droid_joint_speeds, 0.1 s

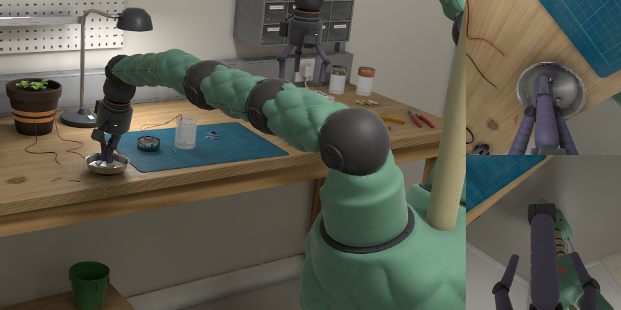R joints -7 35 4 76 -21 69 15, 615 -175 255, 0 0 -100, 0 -100 0, 102. L joints 6 84 -5 25 -22 61 -22, 811 253 30, 24 2 -97, -34 -93 -10, 2. Torso joints 261. Camera -836 1050 719, 76 -55 -34, -56 -83 8

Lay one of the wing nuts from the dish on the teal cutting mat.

[0.00, 0.00, 0.00, 0.00, 0.00, 0.00, 0.00, 0.00, -0.01, -0.29, 0.15, 0.28, -0.03, -0.11, 0.07, 1.00, 0.000]
